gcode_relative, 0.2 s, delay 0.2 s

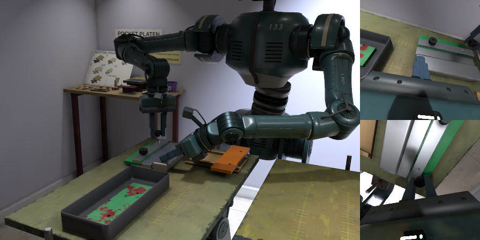R 385 -217 933, 1 0 -100, 77 -64 1, 23. L 522 -92 919, 18 -83 -52, -98 -20 -2, 0. Base. Camera 1254 423 1271, -81 -52 -26, -54 84 1

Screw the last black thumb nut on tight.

T1 G91 G1 X4.3 Y4.2 Z-0.4 A0.0 B-0.2 C0.1 S0.0
